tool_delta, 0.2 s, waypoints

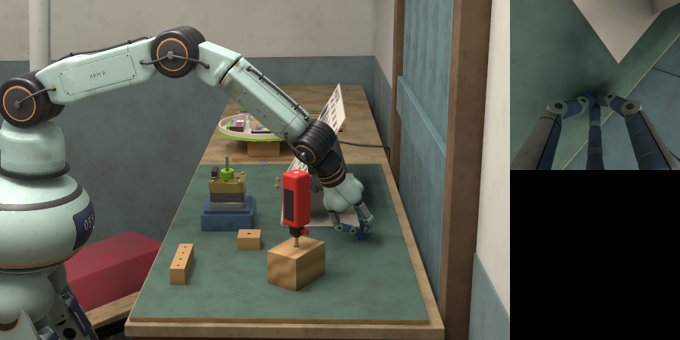R 227 656 1657, 45 87 21, 87 -48 12, 3, tips 0 -9 146, 9 5 147, -9 5 147. Base. Camera 693, -1 29 96, 100 2 0

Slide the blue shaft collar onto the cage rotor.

R488476487504497499504t500494503i500499500m500499500 B500500500
